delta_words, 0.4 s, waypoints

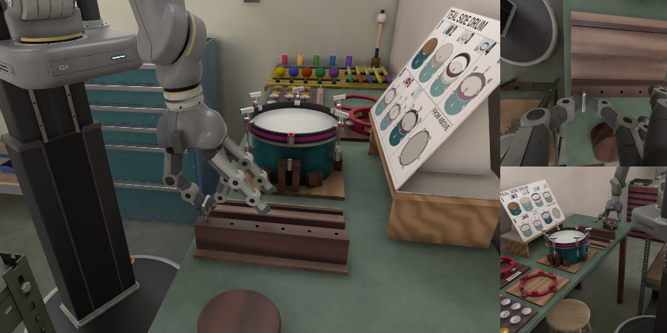R -87 359 556, 10 99 -1, 98 -10 -18, 2, tips 0 -14 175, 30 111 168, 0 11 177, -30 110 169. Base. Camera 468, -1 47 88, 100 2 0

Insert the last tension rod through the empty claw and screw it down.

R up 8 tipaway 0 close 2t500512495i500487508m500481491r500492504 B501500500
